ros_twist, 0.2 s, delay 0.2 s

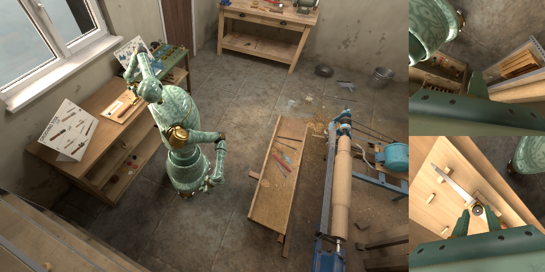R 190 -618 844, 0 0 -100, -6 100 0, 35. L 67 456 747, 45 -25 -86, 51 86 1, 0. Base. Camera 294 927 2059, -29 -53 -80, -88 48 0

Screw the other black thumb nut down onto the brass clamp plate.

right_twist: {linear: {x: 0.162, y: 0.039, z: 0.009}, angular: {x: 0.02, y: 0.04, z: 1.51}}
right_gripper: {position: 0.035}
left_twist: {linear: {x: 0.000, y: 0.000, z: 0.000}, angular: {x: 0.00, y: 0.00, z: 0.00}}
left_gripper: {position: 0.000}
cmd_vel: {linear: {x: 0.000, y: 0.000}, angular: {z: 0.00}}
